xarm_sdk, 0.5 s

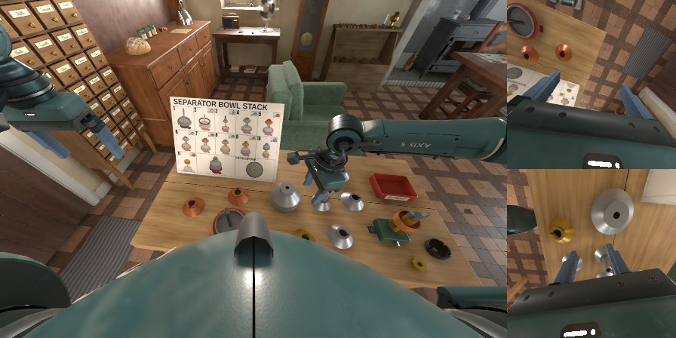R 376 -171 149, -1 4 -100, 98 19 0, 52. L 368 354 315, 0 0 -100, 0 100 0, 110. Base. Head 0 50. Camera 106 0 571, 64 0 -77, 0 -100 0
right.set_servo_cartesian([375.5, -170.7, 148.7, -180.0, -2.4, 100.7])
right.set_gripper_position(401)
left.set_servo_cartesian([368.1, 353.9, 314.9, -179.9, 0.0, -180.0])
left.set_gripper_position(850)
base.move(0.0, 0.0, 0.0)
head.move(0.1, 50.1)

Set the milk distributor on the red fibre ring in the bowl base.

right.set_servo_cartesian([406.6, -305.9, 127.7, -179.9, -0.1, 98.2])
left.set_servo_cartesian([368.2, 354.0, 314.9, -180.0, 0.0, -180.0])
base.move(-0.2, -0.2, 0.0)
